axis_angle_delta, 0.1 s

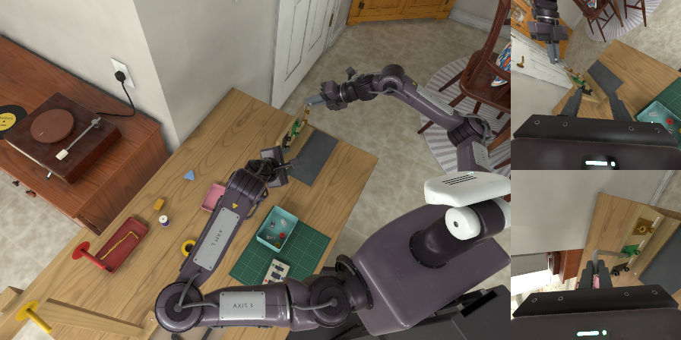R 658 -124 1031, 56 55 -63, -27 -59 -76, 9. L 467 77 1064, 32 -71 -63, -80 15 -58, 50. Base. Camera 45 415 1932, 44 -23 -87, -45 -89 1

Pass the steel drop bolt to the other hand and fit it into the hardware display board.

right position: -0.7 1.1 -0.1; rotation: -0.85 -0.52 0.01 5.8; gripper: 0.0
left position: 0.0 0.0 0.0
base: 0.0 0.0 0.0
